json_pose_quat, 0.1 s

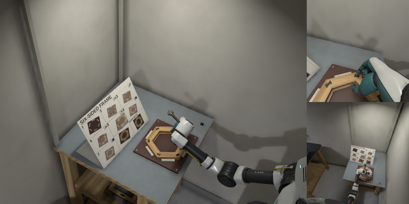R 633 -404 67, 45 -4 -89, -15 -99 -3, 18, tips 15 24 125, 15 70 125, 6 43 74, -10 40 66, -21 39 60. Base. Camera 318 718 1390, 27 -66 -70, -89 -44 7
{"arm": {"position": [0.633, -0.404, 0.067], "rotation": [0.004, 0.970, -0.075, 0.232], "gripper": 0.018, "thumb": [0.015, 0.024, 0.125], "index": [0.015, 0.070, 0.125], "middle": [0.006, 0.043, 0.074], "ring": [-0.010, 0.040, 0.066], "little": [-0.021, 0.039, 0.060]}, "base": [0.000, 0.000, 0.000]}

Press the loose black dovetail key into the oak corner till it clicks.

{"arm": {"position": [0.633, -0.403, 0.058], "middle": [0.006, 0.043, 0.075], "little": [-0.021, 0.039, 0.059]}}
